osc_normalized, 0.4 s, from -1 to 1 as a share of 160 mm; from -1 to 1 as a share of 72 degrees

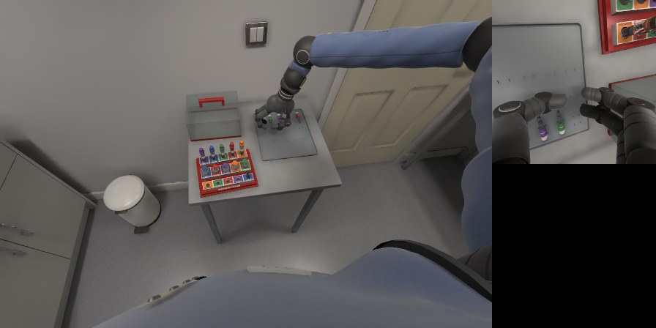R 782 -208 916, 2 27 -96, 18 95 27, 20, tips 0 -22 158, 15 20 160, -15 20 160. Base. Head -8 57. Camera 127 -18 1678, 53 -7 -84, -14 -99 0

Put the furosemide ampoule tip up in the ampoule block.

[0.363, -0.138, -0.078, -0.242, 0.013, 0.114, 0.74, 0.000, 0.000, 0.000, 0.000, 0.000, 0.000, 0.000, 0.000, 0.000, 0.000, 0.000, 0.000, 0.000, 0.000]
